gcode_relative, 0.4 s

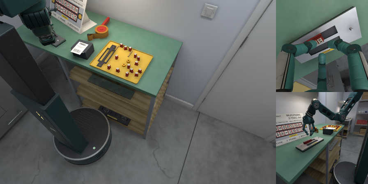R 400 404 993, -1 -1 -100, -93 -38 1, 29, tips 0 -23 153, 20 11 152, -20 11 152. Base. Camera -354 -683 1836, 52 21 -82, 44 -90 5

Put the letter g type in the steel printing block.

G91 G1 X-0.1 Y0.1 Z5.9 A0.0 B0.0 C0.0 S29.2
